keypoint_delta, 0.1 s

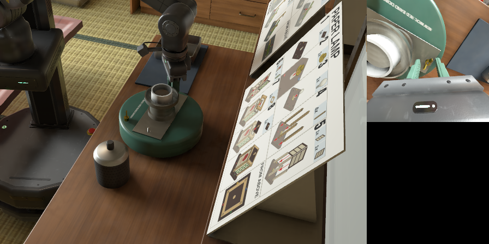R 8 766 968, 0 100 0, -23 0 97, 39. Camera 849, 3 68 74, 100 -5 0

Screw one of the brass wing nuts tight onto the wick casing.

R500500500527499514474499486
